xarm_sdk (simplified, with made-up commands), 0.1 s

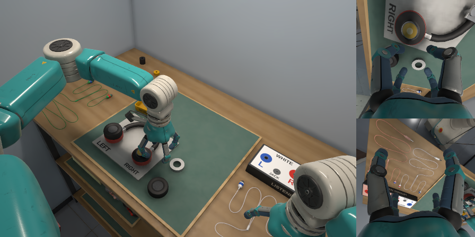R 457 -155 977, 0 0 -100, 0 100 0, 126, tips 0 -73 123, 72 0 123, 0 72 123, -72 0 123. L 433 222 877, -1 0 -100, 16 99 0, 61, tips 0 38 123, 37 0 123, 0 -37 123, -38 0 123. Base. Camera 196 -171 1458, 43 57 -70, 82 -57 5
right.set_servo_cartesian([457.0, -155.3, 977.0, -180.0, 0.0, -179.9])
right.set_gripper_position(850)
right.move_thumb(0.0, -72.6, 123.2)
right.move_index(72.4, 0.0, 123.3)
right.move_middle(0.0, 72.4, 123.3)
right.move_ring(-72.4, 0.0, 123.3)
left.set_servo_cartesian([433.4, 221.7, 876.7, -179.9, -0.4, 170.8])
left.set_gripper_position(411)
left.move_thumb(0.0, 37.5, 123.1)
left.move_index(37.0, 0.0, 123.0)
left.move_middle(0.0, -36.9, 123.1)
left.move_ring(-37.6, 0.0, 122.9)
base.move(0.0, 0.0, 0.0)

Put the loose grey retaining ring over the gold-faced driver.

right.set_servo_cartesian([457.0, -155.4, 977.0, -180.0, 0.0, -179.9])
left.set_servo_cartesian([460.2, 196.0, 863.2, -179.9, 0.1, 178.3])
left.set_gripper_position(416)
left.move_thumb(0.0, 37.4, 123.0)
left.move_index(37.5, 0.0, 123.0)
left.move_middle(0.0, -37.4, 123.0)
left.move_ring(-38.2, 0.0, 122.8)
